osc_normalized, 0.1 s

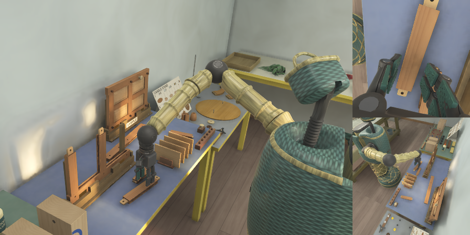R 669 41 63, 0 0 -100, 98 -19 0, 50. Base. Camera 88 1049 995, 36 -81 -46, -89 -45 8

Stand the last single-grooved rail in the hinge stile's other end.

[-0.001, 0.002, -0.042, 0.000, 0.000, 0.000, 0.10, 0.000, 0.000, 0.000]
